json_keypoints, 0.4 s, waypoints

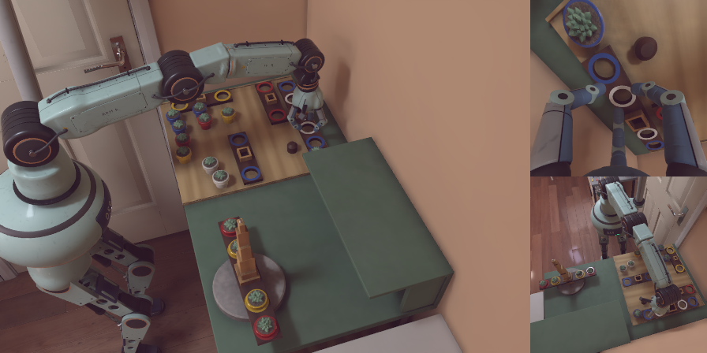R 683 197 69, 4 2 -100, -65 76 -2, 42, tips 0 -30 146, 25 14 146, -25 14 146. Base. Camera 473 -899 1130, 4 65 -76, 99 -11 -4
{"arm": {"points": [677.2, 195.4, 188.7, 702.7, 173.8, 69.4, 662.4, 221.1, 68.4], "thumb": [0.0, -29.5, 146.3], "index": [24.9, 14.3, 146.2], "middle": [-25.3, 14.2, 146.1]}, "base": [0.0, 0.0, 0.000]}

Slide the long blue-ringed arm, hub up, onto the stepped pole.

{"arm": {"points": [677.0, 192.5, 165.9, 702.6, 171.0, 46.5, 662.5, 218.6, 45.6], "thumb": [0.0, -28.9, 145.8], "index": [25.2, 14.4, 146.3], "middle": [-25.6, 14.3, 146.2]}, "base": [-0.7, -0.3, 0.000]}
